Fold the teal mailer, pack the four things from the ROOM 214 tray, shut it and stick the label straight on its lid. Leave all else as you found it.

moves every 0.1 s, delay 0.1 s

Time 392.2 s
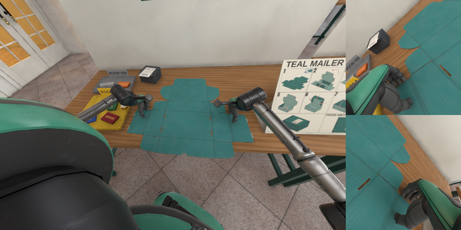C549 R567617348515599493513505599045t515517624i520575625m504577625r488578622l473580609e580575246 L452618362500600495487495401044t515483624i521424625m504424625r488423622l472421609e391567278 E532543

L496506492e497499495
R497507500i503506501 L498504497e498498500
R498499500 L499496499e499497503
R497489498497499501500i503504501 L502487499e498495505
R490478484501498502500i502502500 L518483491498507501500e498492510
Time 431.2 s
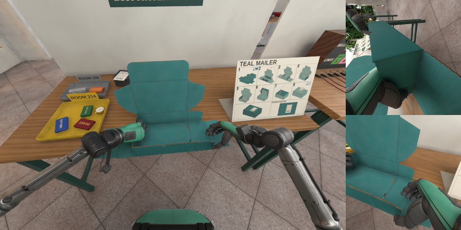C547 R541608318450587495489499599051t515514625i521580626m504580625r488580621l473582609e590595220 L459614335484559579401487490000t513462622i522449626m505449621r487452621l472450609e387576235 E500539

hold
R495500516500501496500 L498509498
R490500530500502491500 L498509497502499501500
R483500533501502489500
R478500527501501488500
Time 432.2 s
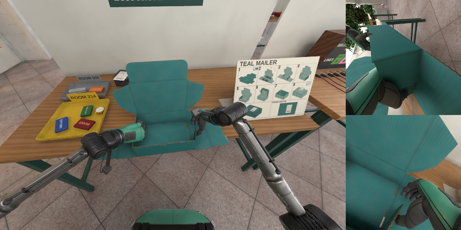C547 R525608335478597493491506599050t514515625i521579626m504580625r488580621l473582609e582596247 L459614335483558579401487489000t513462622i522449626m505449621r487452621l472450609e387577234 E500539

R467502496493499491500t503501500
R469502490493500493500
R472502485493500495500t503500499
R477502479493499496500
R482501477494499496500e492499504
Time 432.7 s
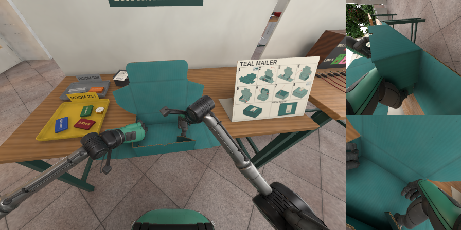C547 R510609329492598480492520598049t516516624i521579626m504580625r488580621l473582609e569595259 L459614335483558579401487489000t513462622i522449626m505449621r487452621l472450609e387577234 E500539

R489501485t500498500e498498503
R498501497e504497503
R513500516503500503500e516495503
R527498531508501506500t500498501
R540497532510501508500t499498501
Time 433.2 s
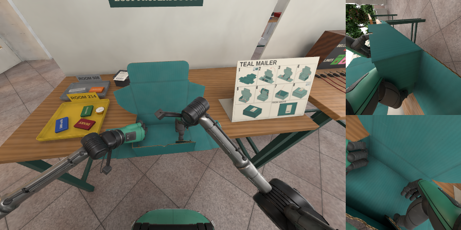C547 R510609329493598479491520598050t516515624i521579626m504580625r488580621l473582609e570594261 L459614335484558580401487490000t513462622i522449626m505449621r487452621l472450609e387577234 E500539

R547498522510501509500t499499501
R551499510507500509500t499501500
R551501502504498508500
R545504504504496509500
R536505508505494512500
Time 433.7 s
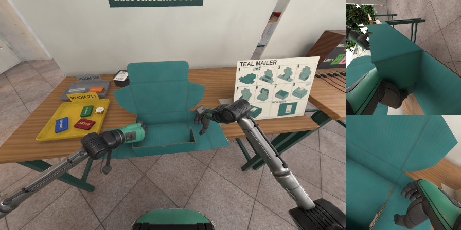C547 R534609336478597492488505599050t515514625i521579626m504580625r488580621l473582609e587593250 L459614335484558580401487490000t513462622i522449626m505449621r487452621l472450609e387576234 E500539

R531506511505493515500
R528506512506492516500
R528506513506493515500
R525505512506494514500
R516503507503496509500
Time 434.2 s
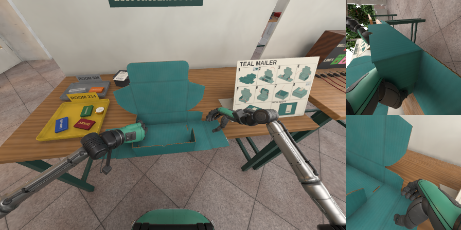C547 R549611342454589498476490596050t515514624i521579626m504580625r488580621l473582609e596590240 L459614335484558580401487490000t513462622i522449626m505449621r487452621l472450609e387576234 E500539

hold
R500500501500500500500
hold
R499501500500500500500
R498500502t500497500i500503500m500503500r500503500l500503500
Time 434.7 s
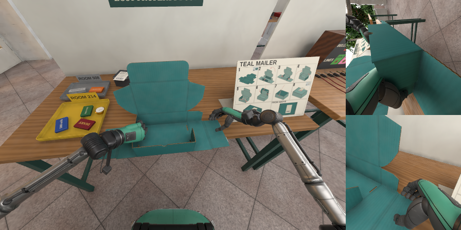C547 R552611343449586499474486596050t515514624i521579626m504580625r488580621l473582609e596590240 L459614335484558580401487490000t513462622i522449626m505449621r487452621l472450609e387576234 E500539

R494499514t500491500i500508500m500508500r500509500l500508500 L498508498
R488498525t500490500i500509500m500509500r500509500 L498508497502500501500
R478498519t500493500l500503500
R471498504500500499500l500502499 L498508497502500500500
R477497483500500497500
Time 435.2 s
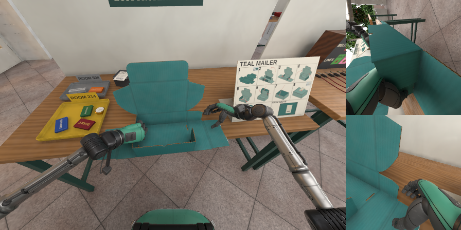C547 R545611350449586498474487596069t515505625i521589626m504589625r488589621l473590609e593590247 L459614334484558580401487490000t513462622i522449626m505449621r487452621l472450609e387576233 E500539

R487495469499500494500
R489495466499501492500l500500501
R483496471499501491500l500500501
R476497475500502490500i500499500
R472497479502502489500
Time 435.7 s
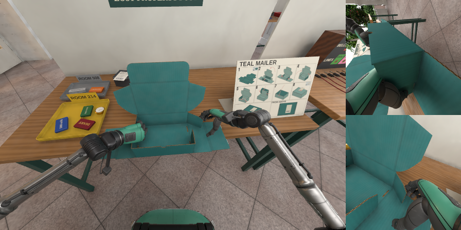C547 R537609336460592498474491596070t515504625i521590625m504589625r488589621l473591609e594591240 L459614334484558580401487490000t513462622i522449626m505449621r487452621l472450609e387576233 E500539

R468497484503502488500
R467498489504503487500l500499500
R466500494508505490500
R466502498511506494500l500499501
R467504503513507496500
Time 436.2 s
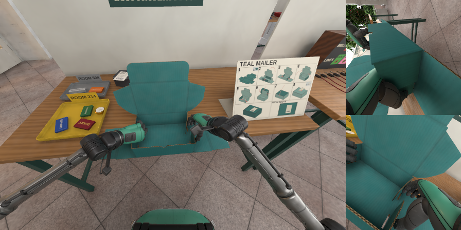C547 R521609330479597509480487597070t515504624i521589625m504589625r488589621l473590608e588595240 L459614334484558580401487490000t513462622i522449626m505449621r487452621l472450609e387576233 E500539

R468505508513507496500
R469506513513507496500l500501500
R473505516512507496500
R484504512508505497500i501501500
R495501505503501499500i500501500
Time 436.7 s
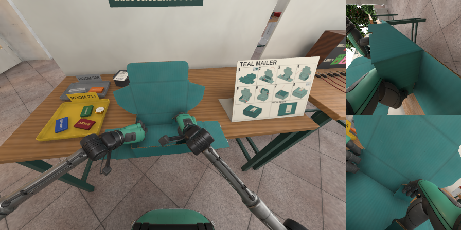C547 R507611336489594532491467594070t515504625i521589625m503589625r488589621l473591609e573601239 L459614334484558580401487489000t513462622i522449626m505449621r487452621l472450609e387576233 E500539

R508499496497498501500
R518498490492495502500m501501501
R522498487490494503500t501500500
R523497487491493503500
R530497490498490503500
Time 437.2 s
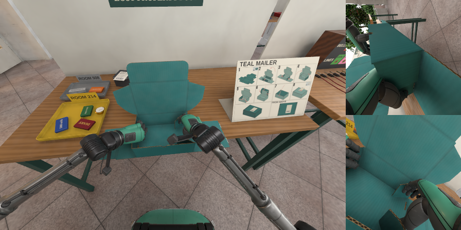C547 R513610332484596523486475596070t515504625i521589625m504590626r488589621l473590609e577600239 L459614334484558580401487489000t513462622i522449626m505449621r487452621l472450609e387576233 E500539

R537498494504486503500
R538499495506483502500
R534499495505482502500t499500500m500500499
R531500491506482503500
R530501486506482504500
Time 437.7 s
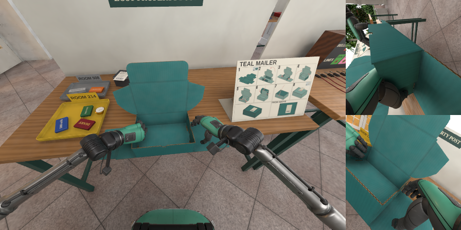C547 R531609328474594523461468586070t515504625i521589625m504589625r488589621l473590609e602587231 L459614334484558580401487489000t513462622i522449626m505449621r487452621l472450609e387576233 E500539

R527501479507485505500
R524501475508487506500e542425494
R517502478508490506500e533419512
R514502484507493505500
R515501485505495504500
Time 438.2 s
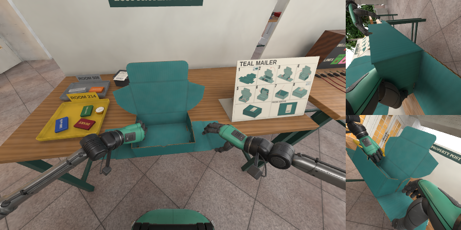C547 R542609318460587529445452569070t515504625i521589625m504589625r488589621l473590609e625552228 L459614334484558580401487489000t513462622i522449626m505449621r487452621l472450609e387576233 E500539

R514500483503494504500
R510501482503493504500
R513501480506493504500
R520502472509490506500
R519501473508490506500
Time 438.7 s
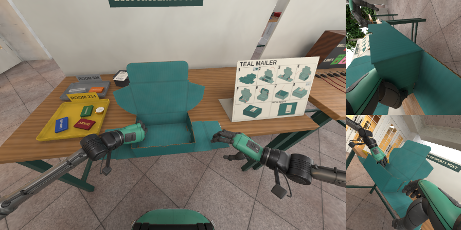C547 R549609308451580533442441557070t515504625i521589625m504589625r488589621l473590609e628531232 L459614334484558580401487489000t513462622i522449626m505449621r487452621l472450609e387576233 E500539

R510501485
R501500497501498501500
hold
hold
R505512501505504504500t500504500i500495500m500495500r500496500l500496500 L498509499501500501500
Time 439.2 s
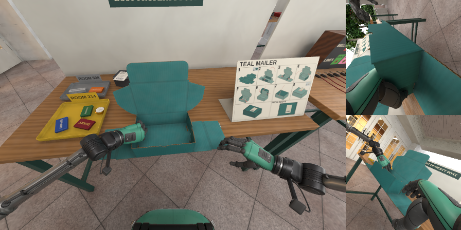C547 R553609303445576534441435548070t515504625i521589625m504589625r488589621l473590609e628526233 L459614334484558580401487489000t513462622i522449626m505449621r487452621l472450609e387576233 E500539

R510523501511509508500 L498509499500500501500
R511528501513511511500t500504500
R511528502514511511500t500505500i500498500l499502499
R510528502514510510500t501516499i500492500m500496500
R510528501513510509500t500502500i500498500m500499500
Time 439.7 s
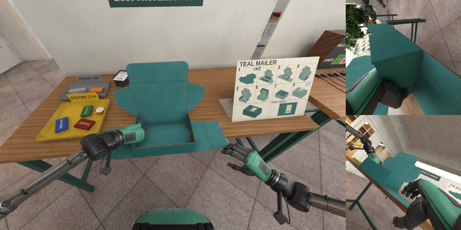C547 R558620304442558557460418541059t515511625i521584625m504585625r488586621l474583611e627544229 L459614334484558580401487489000t513462622i522449626m505449621r487452621l472450609e387576233 E500539

R510528502513511510500t500496500i500502500m500501500
R510529502513511510500
R509529504513511510500t500496500
R506528508513510509500
R495526521510508507500
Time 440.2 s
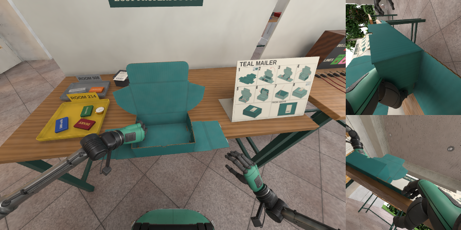C547 R564634306447530579483405525059t515510625i521584626m504585625r488585621l474583611e616571223 L459615334484558580401487490000t513462622i522449626m505449621r487452621l472450609e387576233 E500539

R485517534505504504500
R489489534499497500500e500500517
R500462524494491496500e531467510
R505453513492487493500
R504458508491485493500m499500500
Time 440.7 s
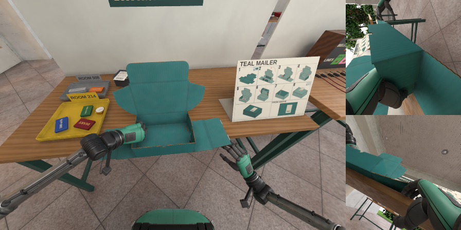C547 R561629319443527578484404522060t515510625i521584626m505585625r488585621l474583611e610579230 L459614334484558580401487489000t513462622i522449626m505449621r487452621l472450609e387576233 E500539

R501463507491484493500
R499466508492484492500
R496468510493484491500
R494470511494484492500
R491471511494483492500
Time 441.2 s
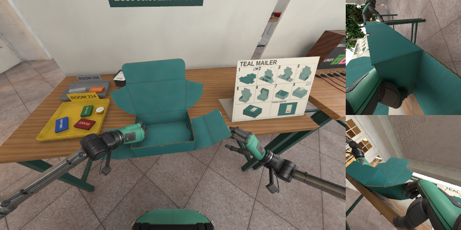C547 R560611322430546554463411528060t515509625i521584626m504584625r488585621l474583611e623557234 L459614334484558580401487490000t514462622i522449626m505449621r487453621l472450609e387576233 E500539

R488471511495482491500
R482470513497482493500
R475470514500482495500
R467474513503482498500
R463478511506483499500i500502500
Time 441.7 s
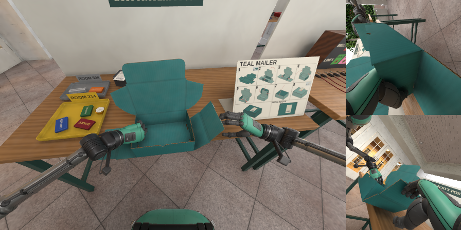C547 R550596327423557528445418516059t515509625i521583626m504584625r488585621l474583611e623553241 L459614334484558580401487490000t514462622i522449626m505449621r487453621l472450609e387576233 E500539

R459484511508484500500
R458489511510485499500
R459494509510486495500
R462498508510489491500i500502500
R467502508510493487500
